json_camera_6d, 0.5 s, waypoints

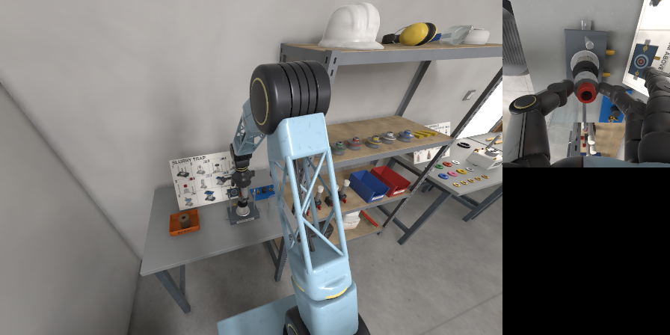R -47 144 947, -1 78 63, -29 -61 74, 36, tips 0 -31 175, 30 96 176, 0 28 178, -30 95 176. Camera 1657, 0 -79 -61
{"arm": {"position": [-0.047, 0.144, 0.947], "rotation": [-0.958, 0.175, -0.227, -0.286, -0.607, 0.741], "gripper": 0.036, "thumb": [0.000, -0.031, 0.175], "index": [0.030, 0.096, 0.176], "middle": [0.000, 0.028, 0.178], "ring": [-0.030, 0.095, 0.176]}}

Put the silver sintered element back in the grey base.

{"arm": {"position": [-0.048, 0.166, 0.965], "rotation": [-0.958, 0.174, -0.226, -0.285, -0.612, 0.738], "gripper": 0.021, "thumb": [0.000, -0.014, 0.170], "index": [0.030, 0.095, 0.176], "middle": [0.000, 0.003, 0.169], "ring": [-0.030, 0.095, 0.176]}}
